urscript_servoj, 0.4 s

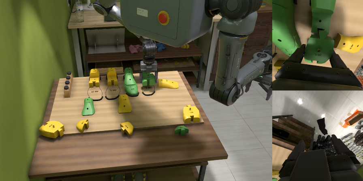R joints -1 0 4 101 1 -100 -5, 425 -277 162, 0 0 -100, 0 -100 0, 94. L joints 31 60 -83 106 -48 -37 -16, 262 300 74, 1 -1 -100, 70 -71 1, 80. Torso joints 638. Base. Camera -768 -568 892, 61 57 -55, 68 -73 -1
servoj([-0.0202, 0.0019, 0.0722, 1.7580, 0.0188, -1.7379, -0.0907]) # right
rq_move(0) # right
servoj([0.5389, 1.0484, -1.4526, 1.8533, -0.8326, -0.6411, -0.2782]) # left
rq_move(39) # left
set_torso([0.638])
set_base([0.000, 0.000, 0.0000])

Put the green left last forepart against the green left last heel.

servoj([0.5381, 1.0544, -1.4513, 1.8460, -0.8299, -0.6238, -0.2880]) # left
rq_move(66) # left
set_base([0.000, 0.000, 0.0001])
